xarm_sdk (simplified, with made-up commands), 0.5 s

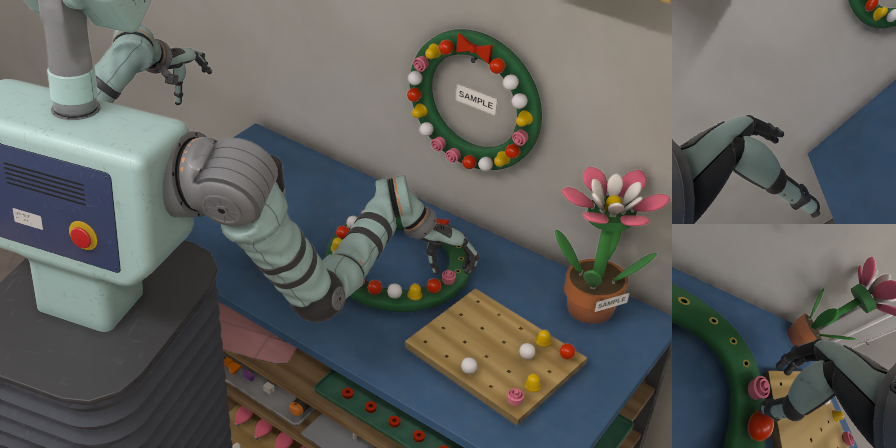R 474 -456 756, -5 -14 -99, 37 -92 11, 44, tips 13 11 105, 22 67 105, 7 69 105. L 571 146 970, 25 -5 -97, -95 16 -26, 81, tips 13 10 103, 18 -89 104, 3 -90 105. Base. Camera -930 -814 2021, 72 31 -63, 39 -92 0
right.set_servo_cartesian([474.4, -456.2, 755.9, 173.6, 5.8, 21.3])
right.set_gripper_position(466)
right.move_thumb(12.9, 11.1, 104.5)
right.move_index(22.4, 66.5, 105.4)
right.move_middle(6.5, 69.3, 104.5)
left.set_servo_cartesian([570.6, 146.5, 970.0, -165.0, -0.2, -99.8])
left.set_gripper_position(850)
left.move_thumb(12.7, 10.3, 103.3)
left.move_index(17.8, -89.0, 104.3)
left.move_middle(3.5, -89.5, 105.3)
base.move(0.0, 0.0, 0.0)

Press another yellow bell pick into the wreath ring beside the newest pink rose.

right.set_servo_cartesian([401.8, -540.0, 777.4, 173.9, 10.8, 15.0])
right.set_gripper_position(486)
right.move_thumb(13.1, 10.1, 104.8)
right.move_index(20.5, 68.7, 104.9)
right.move_middle(5.5, 68.3, 105.5)
left.set_servo_cartesian([569.9, 146.1, 970.3, -165.0, -0.2, -99.8])
base.move(-0.2, 0.0, 0.0)
